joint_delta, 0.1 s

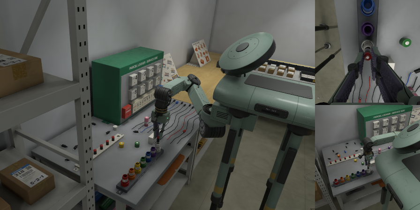R joints 52 105 -63 139 -60 95 2, 480 107 124, 0 0 -100, 100 0 0, 14. Torso joints 592. Base. Camera -9 1142 857, 40 -81 -43, -88 -48 8

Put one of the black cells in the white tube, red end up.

R501497493504492497499496 B500500500
